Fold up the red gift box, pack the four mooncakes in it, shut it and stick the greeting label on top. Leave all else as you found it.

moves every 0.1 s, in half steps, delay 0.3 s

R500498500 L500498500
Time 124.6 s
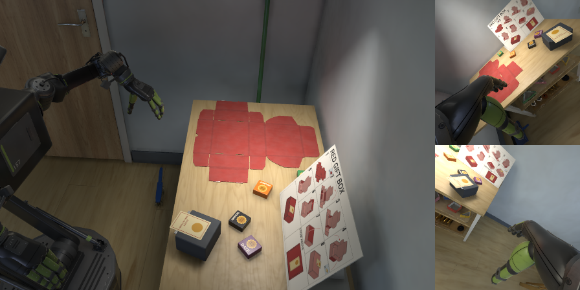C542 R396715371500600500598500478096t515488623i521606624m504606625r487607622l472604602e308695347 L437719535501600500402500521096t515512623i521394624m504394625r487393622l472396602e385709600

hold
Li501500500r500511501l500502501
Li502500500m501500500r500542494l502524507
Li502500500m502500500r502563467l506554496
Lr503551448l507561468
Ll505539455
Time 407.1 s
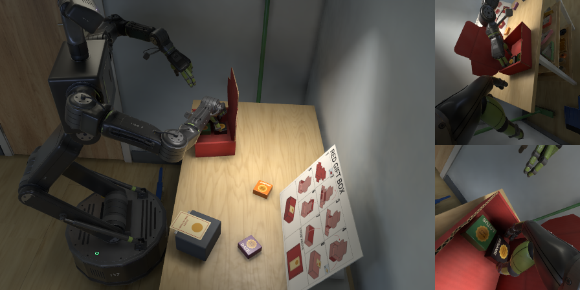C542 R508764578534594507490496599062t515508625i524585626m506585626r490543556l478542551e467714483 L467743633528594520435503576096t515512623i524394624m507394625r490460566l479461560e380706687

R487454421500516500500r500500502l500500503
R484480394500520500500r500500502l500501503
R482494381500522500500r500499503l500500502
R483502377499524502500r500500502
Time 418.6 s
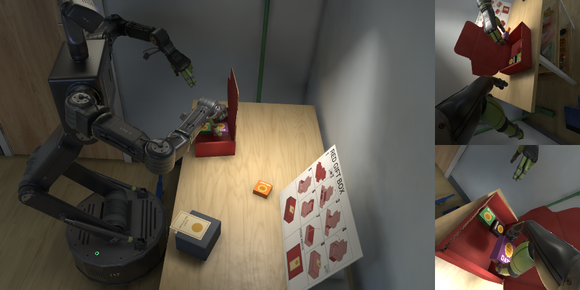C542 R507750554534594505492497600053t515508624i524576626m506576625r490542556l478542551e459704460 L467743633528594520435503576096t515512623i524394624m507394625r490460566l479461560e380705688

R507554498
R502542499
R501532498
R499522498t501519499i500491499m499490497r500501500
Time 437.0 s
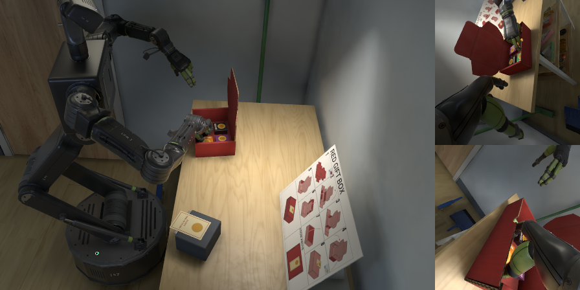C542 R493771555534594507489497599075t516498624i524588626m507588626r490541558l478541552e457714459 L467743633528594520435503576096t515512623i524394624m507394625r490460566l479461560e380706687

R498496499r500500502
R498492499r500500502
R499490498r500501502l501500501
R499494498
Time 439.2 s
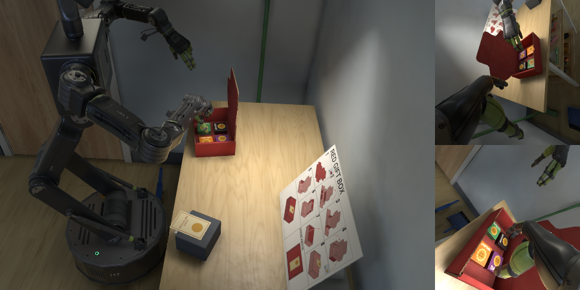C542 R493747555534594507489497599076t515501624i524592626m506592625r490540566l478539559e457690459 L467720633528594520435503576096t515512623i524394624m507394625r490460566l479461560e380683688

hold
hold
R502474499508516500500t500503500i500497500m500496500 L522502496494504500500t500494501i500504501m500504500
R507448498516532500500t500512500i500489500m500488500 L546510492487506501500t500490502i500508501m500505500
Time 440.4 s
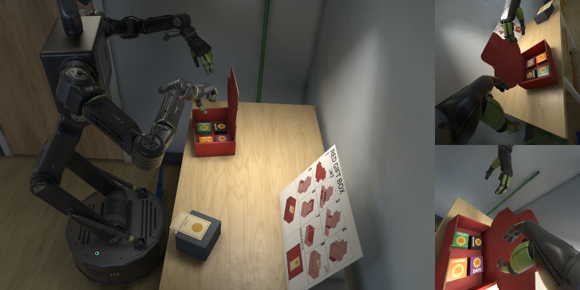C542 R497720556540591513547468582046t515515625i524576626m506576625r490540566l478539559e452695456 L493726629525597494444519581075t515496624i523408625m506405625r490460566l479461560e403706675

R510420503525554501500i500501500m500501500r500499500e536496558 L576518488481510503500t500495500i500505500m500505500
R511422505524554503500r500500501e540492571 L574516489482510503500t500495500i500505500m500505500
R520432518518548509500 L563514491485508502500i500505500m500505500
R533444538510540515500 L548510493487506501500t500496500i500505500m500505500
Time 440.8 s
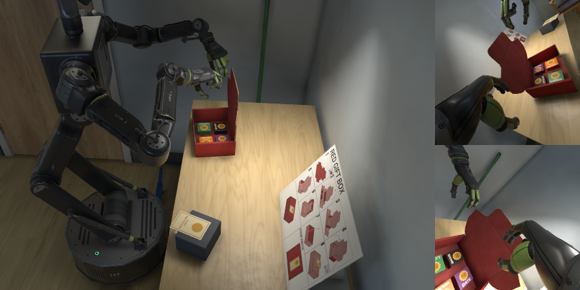C542 R500705556544589514572456553041t515518625i524574625m506575626r490540566l478539559e455697462 L508730626522595480450529582063t515490624i523413625m506410625r490460566l479461560e415710668

R550460566501530527500 L526504495t500497500i500505500m500505500
R563476586494522538500r500500499e539434627 L509500498t500497500i500505500m500505500
R561492586491516541500e526424613 Lt500497500i500505500m500505500
R554504573494512538500e511438601 L496498499500500500500t500497500i500505500m500505500
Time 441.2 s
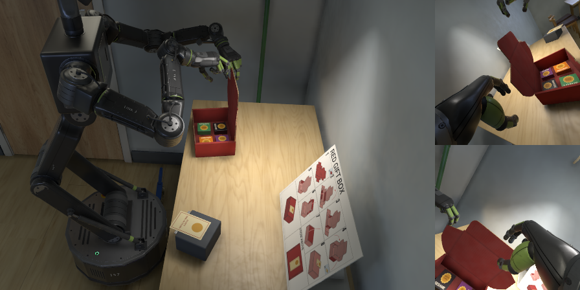C542 R506692562541591510589458520043t515518625i524576626m506576625r490540567l478539559e465694480 L521733624518593467454537581052t515486624i523420625m506416625r490460566l479461560e430709657

R534514543496506528500 Lt500496500i500505500m500505500
R514518516498502516500 Li500505500m500505500
R504514501500500508500 Lt500496500i500505500m500505500
Lt500497500i500505500m500505500
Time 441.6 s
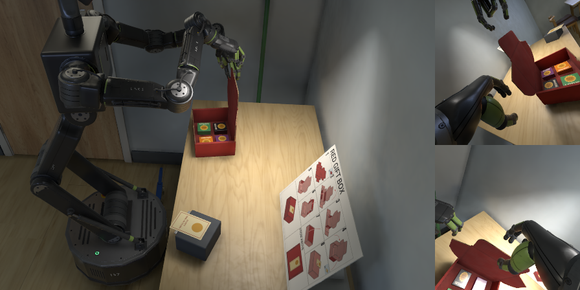C542 R518691579513599502599487510043t515518625i524576626m506576625r490540566l478539559e471680505 L522734625518593467454537581043t515482624i523426625m506423625r490460566l479461560e431709656

Lt500496500i500505500m500505500
Lt500496500i500505500m500505500
Lt500496500i500505500m500505500
Lt500496500i500505500m500505500
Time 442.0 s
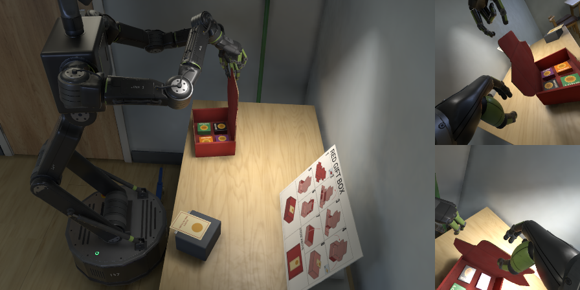C542 R519694580507600501599493510043t515518625i524576626m506576625r490540566l478539559e470679509 L522733624518593468454537581031t515478624i523433625m506430625r490460566l479461560e431709656

Lt500496500i500505500m500505500
L497494495t499496500i500505500m500505500
Lt499496500i500506500m500505500
Lt500496500i500506500m500505500
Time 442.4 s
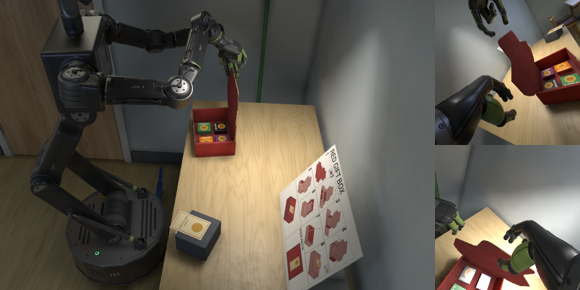C542 R519694580507600501599493510043t515518625i524576626m506576625r490540566l478539559e470679509 L522734624518593467454537581020t516473624i523439626m506436625r490460566l479461560e431709656

Lt500496500i500506500m500505500
Lt500495500i500505500m500505500
Lt500495500m500505500
Lt500495500m500505500
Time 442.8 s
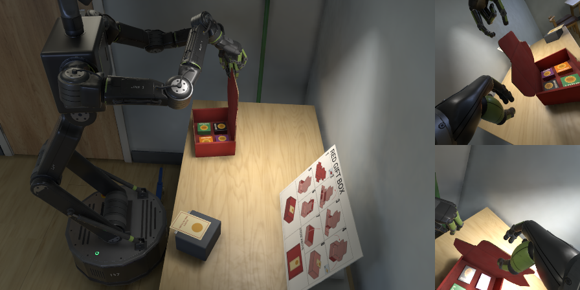C542 R519694580507600501599493510043t515518625i524576626m506576625r490540566l478539559e470679509 L522733624518593467454537581009t515468624i523446626m506442625r490460566l479461560e431709656

R499500498t500505500i500494500m500495500 Lt500495500m500504500
R499516498 L498498491t500495500
R498532499t500505500i500494500m500495500 L500498485t500495500
R496542499501500498500t500505500i500494500m500495500 L501496482t500496499i500503499m500503499
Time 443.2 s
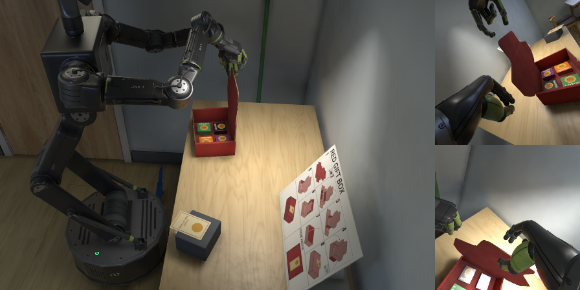C542 R519694580507600501599493510041t515518625i524575626m506575625r490540566l478539559e470679509 L522733624518593467454537581000t515462624i523449626m506448625r490460566l479461560e431709656

R496542501t500504500i500494500m500495500 L501496482t501486495i498507497m499507497r500500498l500500498
R496532499t500505500i500494500m500495500 L501496482t501487495i498507497r500500497
R498520499t500505500i500494500m500495500 L501496482t501495498i499502499m500502499r500500497l501500497
R498508499t500505500i500494500m500495500 L503496482t501498499r500500497
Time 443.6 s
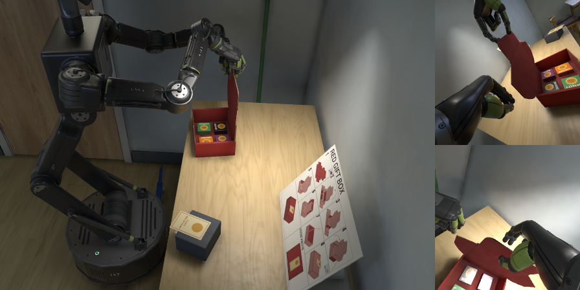C542 R519702580508600501599492510029t515524625i524567626m506569625r490540566l478539559e470683508 L522733622518593467454537581000t515459625i524450626m506450625r490460566l479461560e432709655

Rt500505500i500494500m500495500 L503496482i500502499m500501499r500500497l500500498
Rt500505500i500494500m500495500 L502498480r500499498l500500498
Rt500505500i500493500m500495500 L503498476l500499498
Rt500505500i500493499m500495500 L504498472l500499499
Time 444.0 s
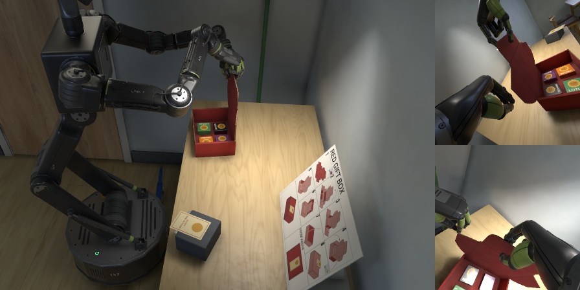C542 R519706581508600501599492510016t515530625i524560626m506563625r490540566l478539559e469686508 L523733618518593467454537581000t515459624i523450625m506450625r490460562l479461556e432709654

Rt499505500m500495500 L504496470
R501500498499500502500t499505500m500495500 L504496472
R505502497t500501500i500499500m500495500 L503496476
R507508498499500504500t501508497i499496498m500498498 L498498485
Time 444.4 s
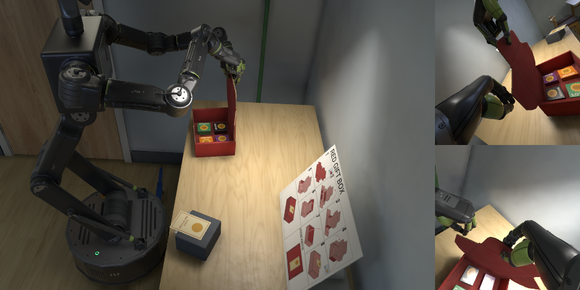C542 R519706581508600501599492510003t515536625i524552626m506556625r490540566l478539559e469686508 L525733612518593468454537581000t515459624i524450625m506450625r490459560l479460554e434710651

R505516497t502520492i497490496m499494496r500500498l501501498 L494498492500502500500
R501520498501500502500t504531485i496485493m499489493r500500497 L492500498500504500500
R499522498t504531485i495484492m499488493r500500497l501501497 L487498501500504500500
R499524498t504529485r500500497 L473498501
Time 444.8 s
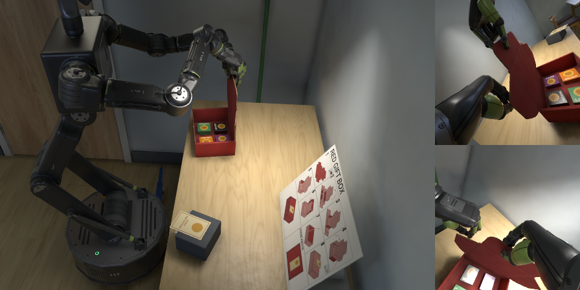C542 R521707581506600501599494510000t515538624i524552625m506552625r490540566l478539559e469686509 L525733609518593467454537581000t515459624i524450625m506450625r490459560l479460554e435711650

R498526499t503530485i492487494r500500497l500500498 L459500499
Rr500500497l500500498 L452500495500498500500
Rr500500497l500500498 L447498487500494500500t501491497i498505498m500504498l500500501
L447498475500486500500t502479491i497511496m499510495l501500500
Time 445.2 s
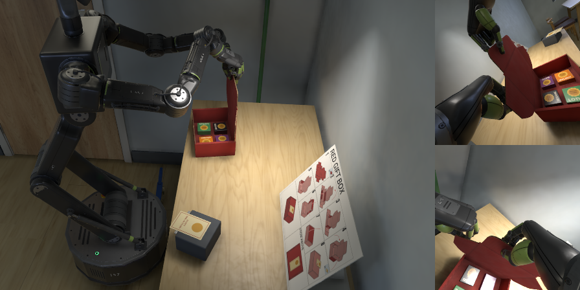C542 R521708581506600502599494510000t515539624i527551625m505551623r490540562l479540556e469687509 L519733609518593467456537582000t515459624i524450625m506450625r490459560l479460554e431713653

Ri494485493r500501497l500501498 L453498462498476499500t504470484i496515493m499514491r500499498l500500499
L462500452498468499500t504471485m499513492l500499498
L473500447497462497500r500499497l500499498
Ri500483492r500501499l500501498 L485500448493458494500i499516492l500499498
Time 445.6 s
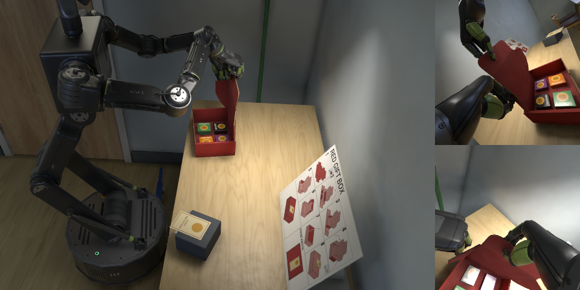C542 R521708581506600502599494510000t515540623i525552625m505552623r490540559l479540554e469687509 L510733606521593469449537578000t515456623i524451625m505452624r490459560l479460555e422717657

L494498448493458490500t504477488i500514493m499509494r499499497l500499498
L503496453491458487500t502486493i501510496m499505497l500499498
Ri492485493r499501499 L510496457492458485500t501495497i502505499m499500500r500499498l500499498
L515498463492458483500t500502500i502501500m498497502r500499498l500499498
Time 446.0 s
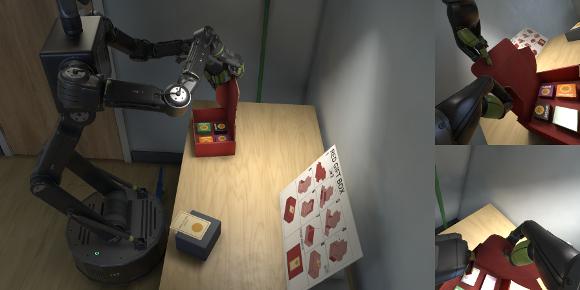C542 R521708581506600502599494510000t514541623i525553626m505553624r490541557l478541551e469687509 L506733597532591474430541558000t515455623i521449625m506453624r490458557l478458552e413723658

L522498467494458484500t500502500r500500501l501501501
L530500469495460488500m500497501r500501503l501502503
L531498471498466491500r500501504e506528410
L520498481499480496500t501499499i501498500r500501503l501501503
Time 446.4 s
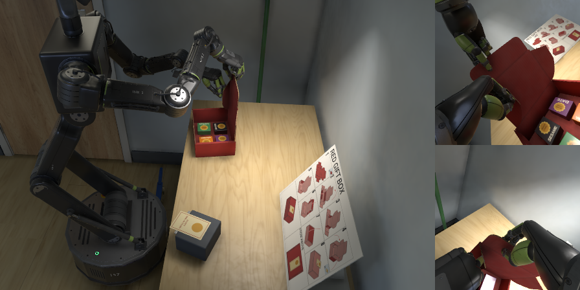C542 R521708580506600502599494509000t516541623i528552625m505553624r490542556l478542551e469687509 L509733588551584482421554529000t515458623i524451625m505452625r490457555l478457550e407738638

L507498496501494498500r500501502
L490498514503512503500
L477498531504526507500r500500501
L467500545505536512500m500498501
